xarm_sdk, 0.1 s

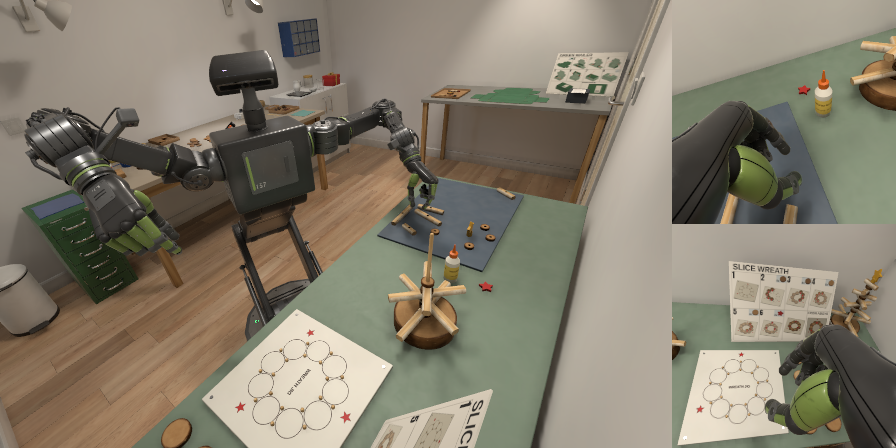R 520 -298 379, 1 43 -90, 100 0 1, 18, tips 15 23 124, 15 70 125, 6 43 75, -10 40 66, -21 39 60. L 375 371 146, 21 -38 -90, -90 -44 -2, 12, tips 15 -28 123, 16 -65 125, 6 -43 73, -10 -40 65, -21 -39 59. Base. Camera 1044 -236 671, -76 35 -55, 47 88 -9
right.set_servo_cartesian([519.8, -297.7, 378.7, 179.2, -25.4, 90.1])
right.set_gripper_position(161)
right.move_thumb(14.9, 23.5, 124.1)
right.move_index(15.3, 69.9, 125.3)
right.move_middle(6.2, 43.5, 74.7)
right.move_ring(-9.6, 40.1, 66.0)
right.move_little(-21.2, 39.3, 59.6)
left.set_servo_cartesian([375.0, 370.7, 145.6, -178.5, -25.8, -64.4])
left.set_gripper_position(102)
left.move_thumb(15.4, -27.6, 123.4)
left.move_index(15.6, -64.9, 124.7)
left.move_middle(6.5, -43.4, 73.2)
left.move_ring(-9.7, -40.5, 65.3)
left.move_little(-21.4, -39.4, 58.9)
base.move(0.0, 0.0, 0.0)

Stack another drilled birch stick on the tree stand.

right.set_servo_cartesian([519.5, -297.7, 378.8, 179.2, -25.3, 90.1])
right.set_gripper_position(158)
right.move_thumb(14.8, 23.7, 124.4)
right.move_index(15.1, 70.1, 125.3)
right.move_ring(-9.7, 40.1, 66.1)
right.move_little(-21.0, 39.3, 59.7)
left.set_servo_cartesian([320.8, 387.9, 125.3, -178.6, -25.9, -65.1])
left.set_gripper_position(164)
left.move_thumb(14.7, -23.3, 124.4)
left.move_index(14.9, -70.1, 125.6)
left.move_middle(6.4, -43.3, 73.6)
left.move_ring(-9.7, -40.5, 65.8)
left.move_little(-21.1, -39.4, 59.4)
base.move(-0.1, 0.2, 0.0)
